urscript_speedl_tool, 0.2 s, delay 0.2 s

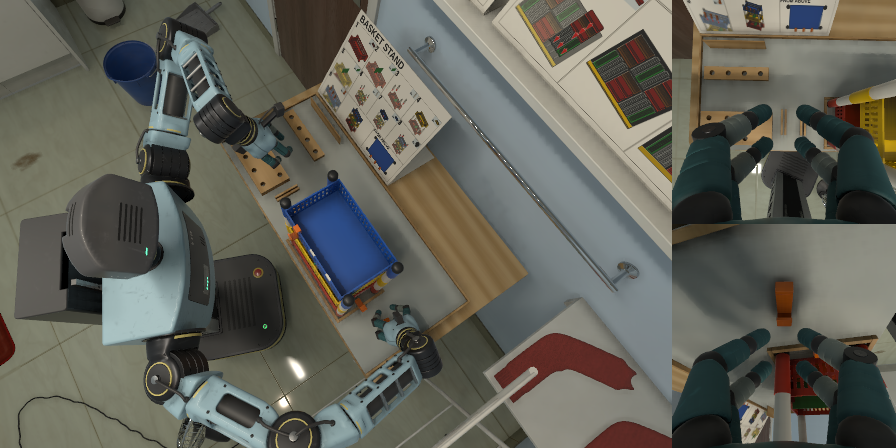R 183 1003 61, -15 90 42, -93 1 -36, 24, tips 19 -20 131, 19 20 131, -19 20 131, -19 -20 131. L -105 777 439, 38 89 25, 55 0 -83, 22, tips 18 19 131, 19 -19 131, -19 -19 131, -19 19 131. Base. Camera 1066, 4 95 31, 100 -4 0

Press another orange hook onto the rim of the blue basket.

speedl(in_tool([0.029, 0.001, 0.062, 0.00, 0.00, 0.00]), a=5) # right
rq_move(199) # right
set_thumb([0.000, 0.000, 0.000]) # right
set_index([0.000, 0.000, 0.000]) # right
set_middle([0.000, 0.000, 0.000]) # right
set_ring([0.000, 0.000, 0.000]) # right
speedl(in_tool([0.000, 0.000, 0.000, 0.00, 0.00, 0.00]), a=5) # left
rq_move(205) # left
set_thumb([0.000, 0.000, 0.000]) # left
set_index([0.000, 0.000, 0.000]) # left
set_middle([0.000, 0.000, 0.000]) # left
set_ring([0.000, 0.000, 0.000]) # left
set_base([0.000, 0.000, 0.00])
